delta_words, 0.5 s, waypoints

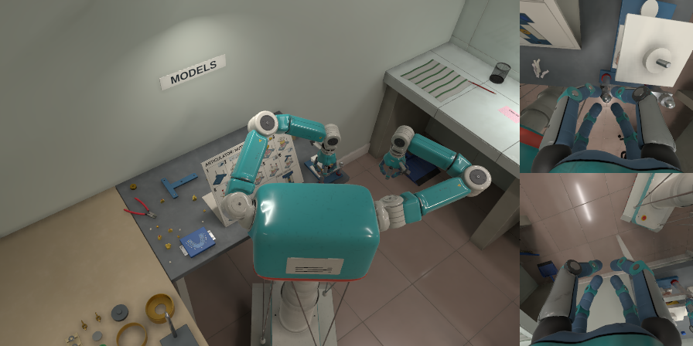R 558 1326 1117, 1 100 -1, -89 1 46, 21, tips 0 -17 123, 17 0 123, 0 18 123, -17 0 123. L 298 1374 1174, 0 100 0, 9 0 100, 24, tips 0 18 123, 18 0 123, 0 -19 123, -19 0 123. Base. Camera 1474, 1 77 64, 100 -2 0

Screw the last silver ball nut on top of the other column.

R near 1 tipaway 0t500500500i500500500m500500500r501500500 L right 1 ccw 61 tipright 1t500500500i500500500m500500500r500500500 B500500501
